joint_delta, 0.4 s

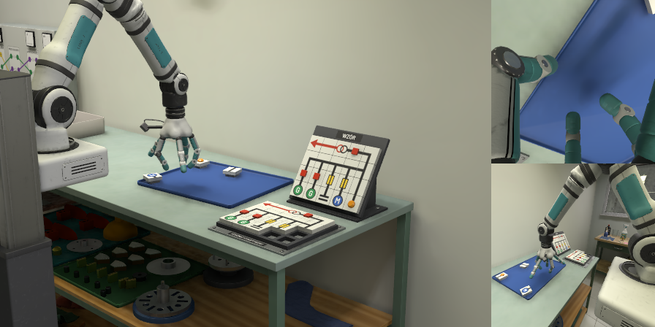R joints -7 27 117 -1 36 20, 524 52 955, 0 -1 -100, 97 -22 0, 61, tips 0 -38 147, 113 -37 129, 23 31 147, -23 31 147, -112 -36 130. Torso joints 744. Base. Camera -882 -1652 1574, 68 68 -27, 70 -71 -1

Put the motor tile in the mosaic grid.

R387541439509520628499t500500501i501500500m499501500r500500500l499500499 B500500500
